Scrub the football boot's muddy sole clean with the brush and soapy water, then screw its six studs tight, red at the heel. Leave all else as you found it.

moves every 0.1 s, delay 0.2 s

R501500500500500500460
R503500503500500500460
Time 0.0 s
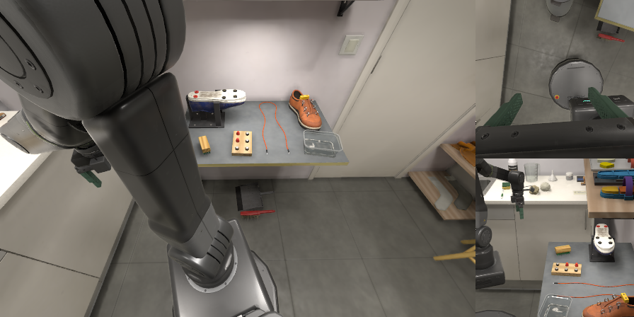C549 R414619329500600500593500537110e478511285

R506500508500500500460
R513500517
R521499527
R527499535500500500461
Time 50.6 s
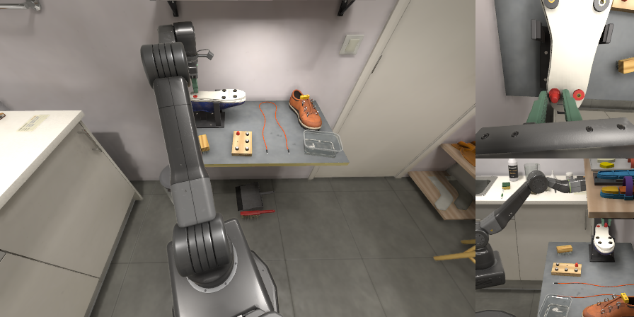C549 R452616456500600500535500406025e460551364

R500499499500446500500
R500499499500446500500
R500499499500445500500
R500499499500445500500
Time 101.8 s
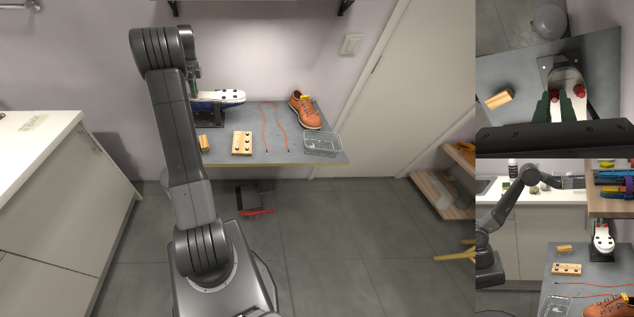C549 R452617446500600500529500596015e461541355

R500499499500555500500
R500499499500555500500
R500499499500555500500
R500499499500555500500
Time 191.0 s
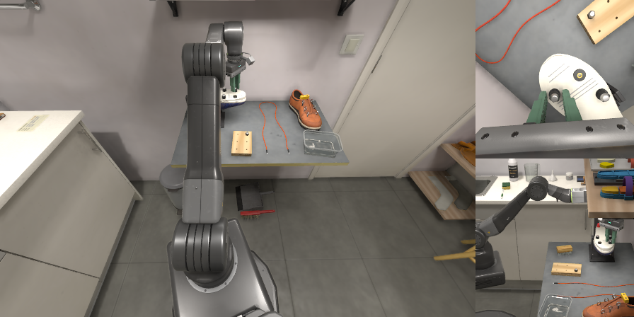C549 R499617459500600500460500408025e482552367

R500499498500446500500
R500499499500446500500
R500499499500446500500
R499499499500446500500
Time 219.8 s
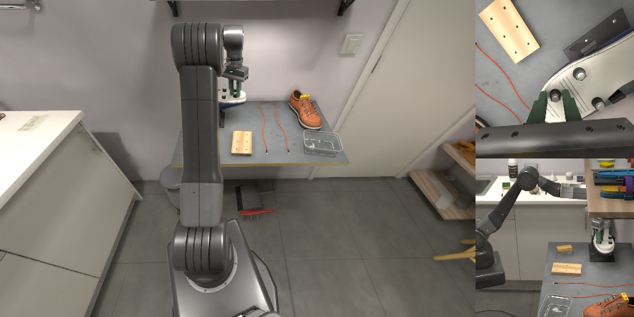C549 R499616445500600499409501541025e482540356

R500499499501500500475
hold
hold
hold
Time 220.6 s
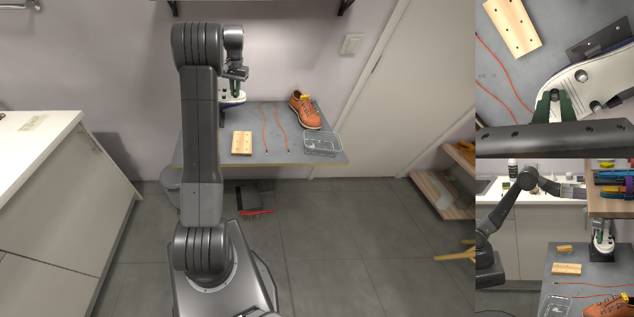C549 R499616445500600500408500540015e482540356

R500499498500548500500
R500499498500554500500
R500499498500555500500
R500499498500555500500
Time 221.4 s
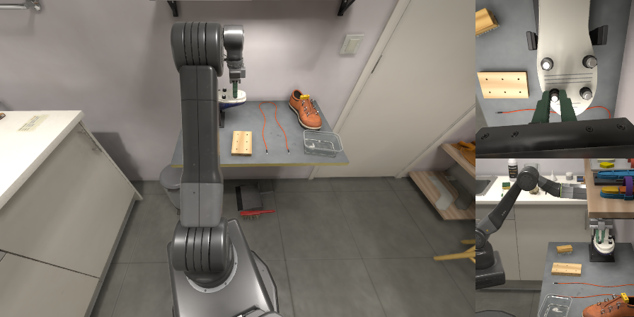C549 R499616445500600500516500599015e482540356

R500499498500555500500
R500499498500555500500
R500499498500555500500
R500499498500555500500
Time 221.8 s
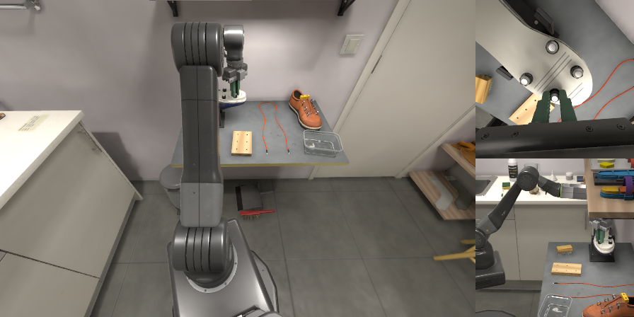C549 R499616445500600500583500556015e482540356

R500499498500554500500
R500499498500554500500
R500499498500555500500
R500499498500555500500
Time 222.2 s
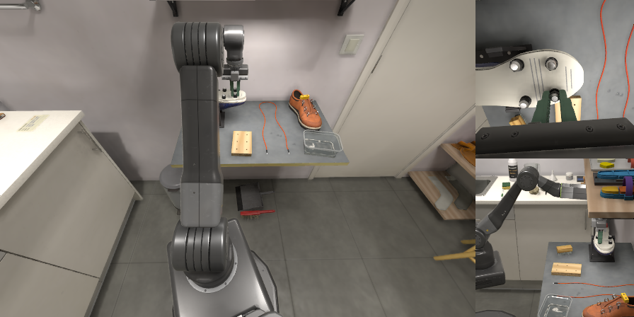C549 R499616445500600500598500480015e482540356

R500499498500555500500
R500499498500555500500
R500499498500554499500
R500499498500554499500
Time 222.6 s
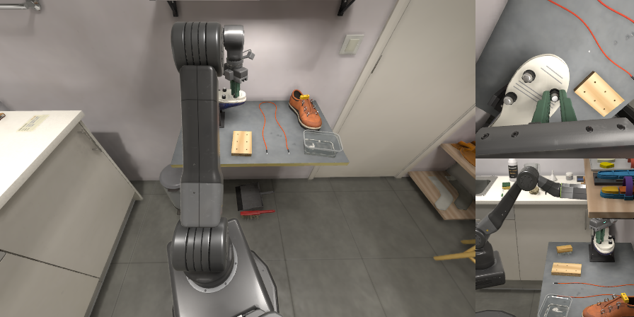C549 R499617445500600500553500415015e482539356

R500499498500555500500
R500499498500555500500
R500499498500554500500
R500499498500554500500
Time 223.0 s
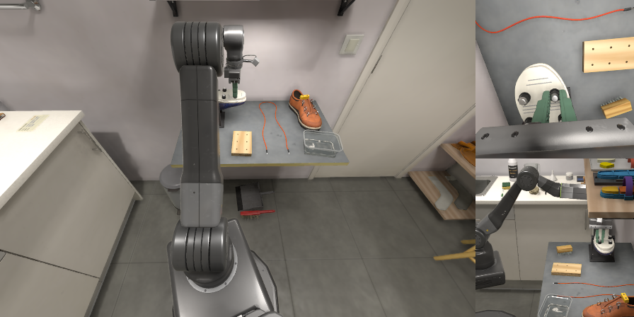C549 R499617445500600500475500403015e482539356

R500499498500542500500
R500499498500521500500
hold
hold
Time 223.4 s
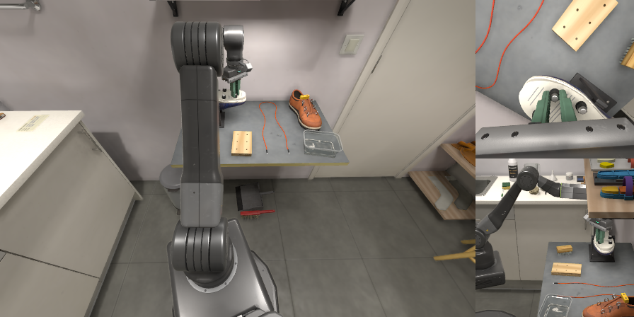C549 R499617445500600500420500439015e482539356

R500499498500500500510
hold
hold
hold
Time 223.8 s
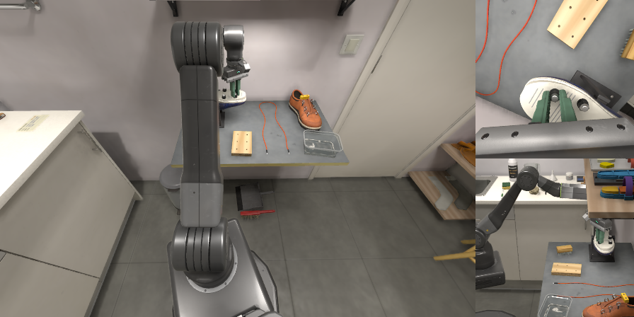C549 R499617445500600500419500441015e482539356

hold
hold
R499499499500496500500
R499499499500477500500
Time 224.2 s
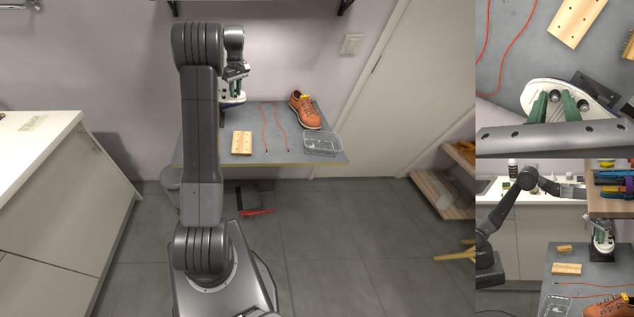C549 R499617445500600500419500441025e482539356

R499499499500457500500
R499499499500448500500
R499499499500446500500
R499499499500446500500
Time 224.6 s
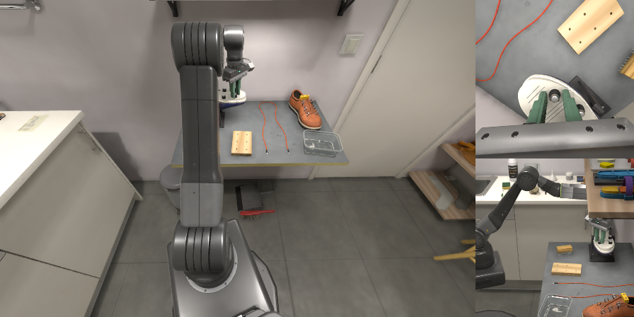C549 R499617445500600500451500413025e482540356

R500499498500446500500
R500499498500445500500
R500499499500445500500
R499499499500446500500
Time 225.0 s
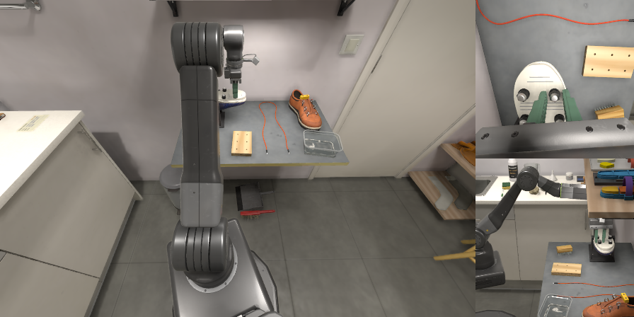C549 R499617445500600500528500404025e482539356

R499499499500446500500
R499499499501446500500
R500499499500446500500
R500498498500446500500
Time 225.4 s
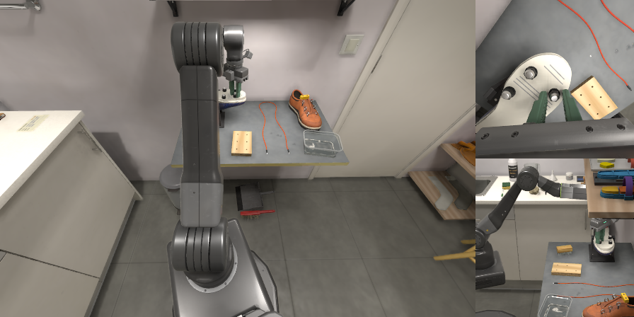C549 R499617445500600500589500454025e482539356

R499499499500446500500
R499499498500446500500
R499499499500446500500
R500499499500446500500
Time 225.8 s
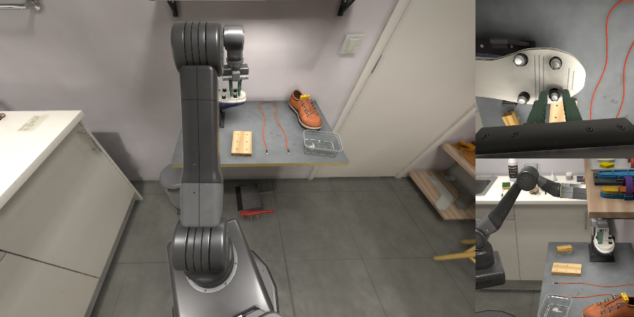C549 R499616445500600500595500532025e482540356

R500499499500445500500
R500499498500445500500
R499499498501446500500
R499499499501446500500
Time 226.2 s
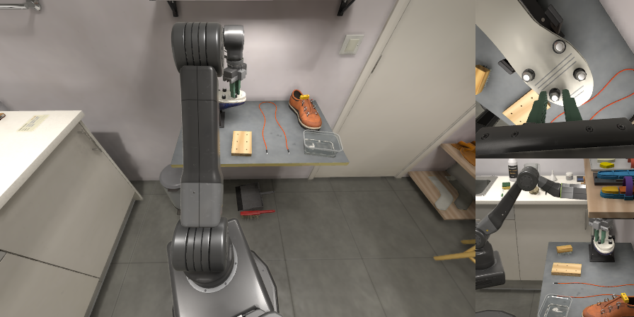C549 R499616445500600499542501591025e482540356

R499499499500446500500
R500499499500446500500
R500499499500446500500
R500499498500446500500
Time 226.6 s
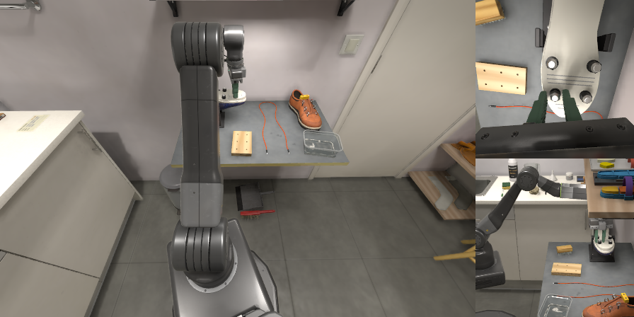C549 R499616445500600499464500593025e482540356

R499499498500449500500
R499499499501468500500
R499499499501488500500
hold
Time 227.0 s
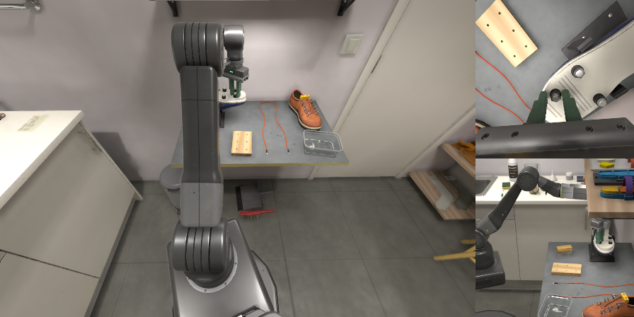C549 R499616445500600499410500544025e482540356

R500499499500501500475
hold
R499499498500500500500
R499499498
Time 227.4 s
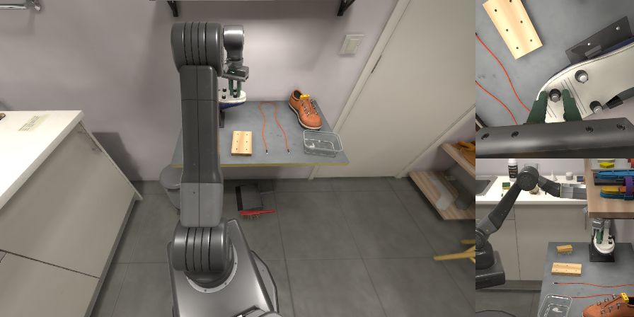C549 R499616445500600500408500540025e482540356

hold
hold
R500499499500504500500
R500499499500523500500
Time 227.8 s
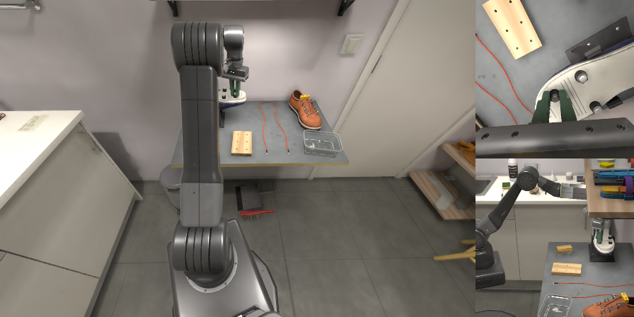C549 R499617445500600500408500540015e482540356

R500499499500543500500
R500499499500552500500
R500499499500554500500
R500499499500554500500
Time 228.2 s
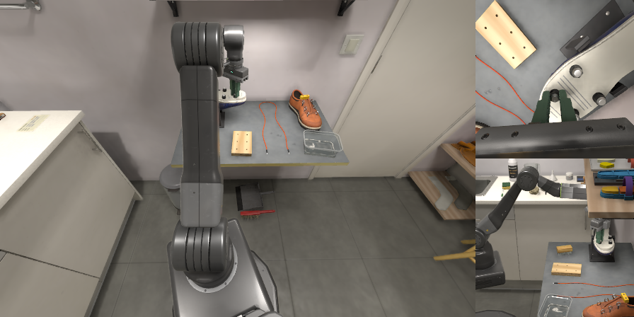C549 R499617445500600500433500574015e482540356

R501499498500554500500
R501499498500554500500
R501499498500554500500
R501499498500554500500
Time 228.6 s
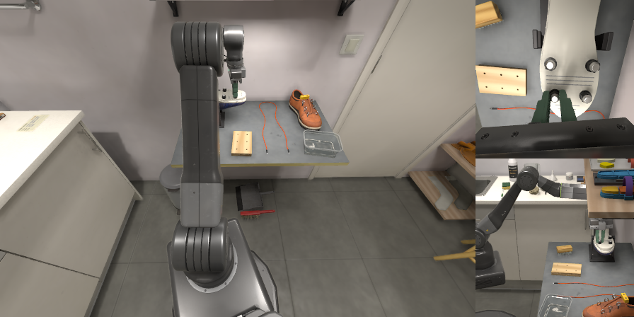C549 R499617445500600500507500600015e482539356

R501499498500555500500
R500499497500555500500
R500499497500554500500
R500499497499554500500
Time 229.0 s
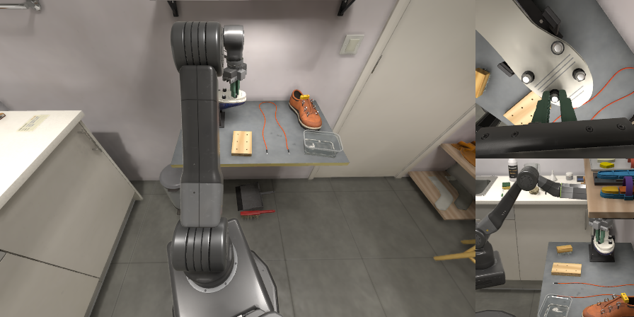C549 R499617445500600501577500564015e482539355

R500499497499554500500
R500499497500554500500
R500499497500554500500
R500499497500554500500
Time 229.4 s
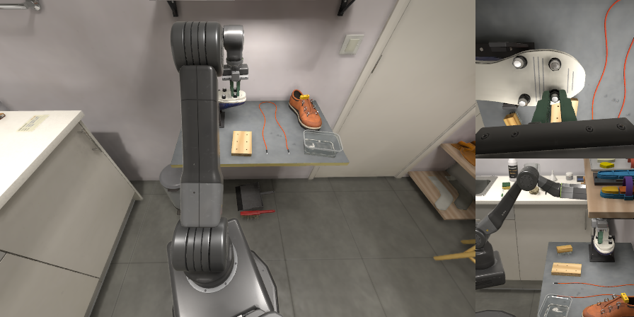C549 R499617445500600501599500489015e482539355

R500499497500555500500
R499499497500555501500
R499499497500554501500
R499499497500554500500
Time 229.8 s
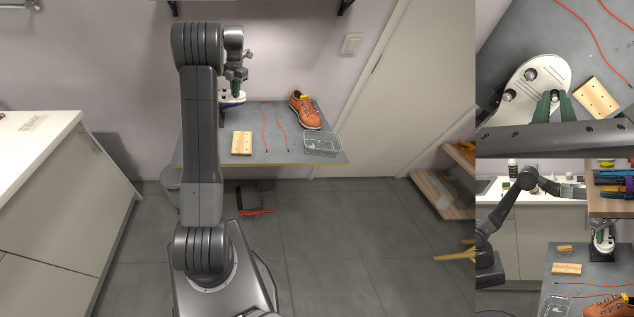C549 R499617445501600501561500421015e482539355

R499499498500554500500
R499499498500554500500
R499499498500554500500
R499499498500554500500
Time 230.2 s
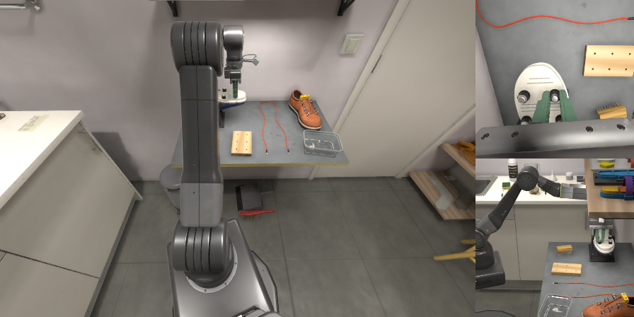C549 R499617445501600500485500401015e482540356

R499499498500551500500
R499499498500532500500
R499499499500512500500
hold
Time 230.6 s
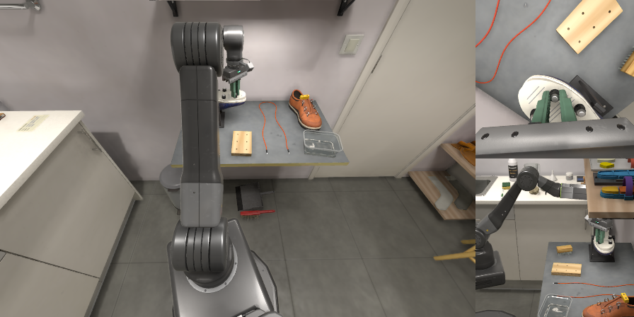C549 R499617445500600500422500437015e482540356

hold
R499499499500500500510
hold
hold
